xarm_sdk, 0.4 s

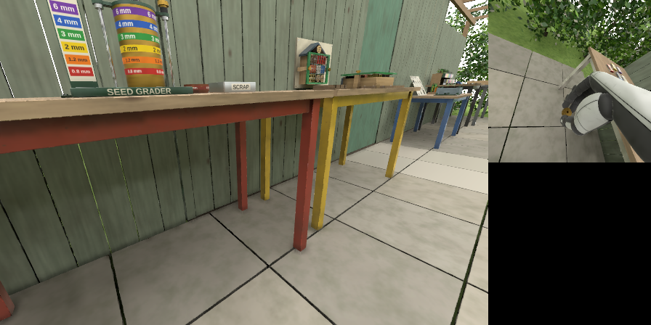R 307 529 833, 1 0 -100, 51 86 1, 16, tips 22 47 176, 33 84 178, 8 84 178, -15 61 79, -31 60 72. Base. Camera 147 -630 807, 69 -64 -33, -69 -73 -2
arm.set_servo_cartesian([306.6, 529.3, 833.2, 179.7, 0.5, 149.2])
arm.set_gripper_position(101)
arm.move_thumb(21.6, 46.8, 176.5)
arm.move_index(33.4, 84.3, 178.5)
arm.move_middle(8.5, 84.3, 178.0)
arm.move_ring(-14.6, 61.2, 79.3)
arm.move_little(-31.3, 59.7, 72.3)
base.move(0.0, 0.0, 0.0)

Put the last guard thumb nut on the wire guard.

arm.set_servo_cartesian([306.7, 529.7, 873.0, 179.6, 0.5, 149.2])
arm.set_gripper_position(8)
arm.move_thumb(24.3, 69.1, 169.3)
arm.move_index(31.1, 71.4, 174.2)
arm.move_middle(8.1, 73.0, 173.2)
arm.move_ring(-15.0, 61.7, 78.9)
arm.move_little(-30.7, 59.6, 72.3)
base.move(0.0, 0.2, 0.0)
